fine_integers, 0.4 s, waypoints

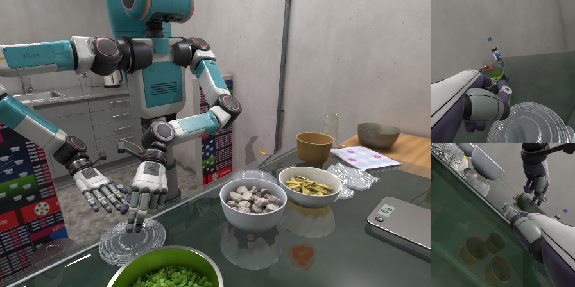R 260 -337 902, 31 4 -95, 94 11 31, 26, tips 55 104 74, 27 140 92, 4 150 97, -17 142 93, -40 120 81. L 464 -344 983, 12 -41 -90, -85 43 -31, 1, tips 41 -76 89, 22 -103 119, 4 -80 123, -8 -31 79, -19 -32 71. Camera 945 -528 1351, -69 62 -36, 67 74 -1
25969,-33701,90191,19359,21788,3506,2609,5507,10403,7402,2680,14028,9231,444,14996,9676,-1746,14157,9284,-3966,12019,8135,46420,-34416,98338,14862,-25706,6455,91,4117,-7589,8949,2151,-10348,11904,438,-8012,12312,-848,-3097,7856,-1854,-3205,7081

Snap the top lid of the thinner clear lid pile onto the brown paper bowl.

26654,-34126,89028,19360,21788,3506,2642,5553,10326,7490,2644,14017,9249,454,14941,9733,-1740,14132,9241,-3963,12011,8109,47806,-34708,97435,14860,-25706,6455,72,4144,-7560,8930,2143,-10383,11936,434,-7990,12309,-848,-3090,7824,-1827,-3216,7117
